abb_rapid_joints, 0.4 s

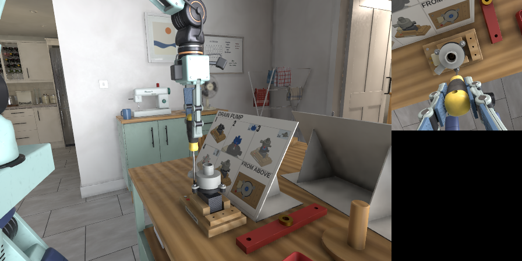R joints 28 25 44 105 -20 58 -166, 487 60 265, 0 0 -100, 17 -99 0, 30. Torso joints 369. Base. Camera 362 -501 374, 22 95 -20, 97 -23 -4
MoveAbsJ [27.5,24.9,43.9,104.7,-19.9,58.4,-165.5], vmax, fine, tool0;
g_MoveTo 30.2;
Set_torso [369.4];
Set_base [0.0,0.0,0.0];

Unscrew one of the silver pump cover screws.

MoveAbsJ [25.7,23.4,41.3,104.4,-17.9,58.8,-154.7], vmax, fine, tool0;
g_MoveTo 21.4;
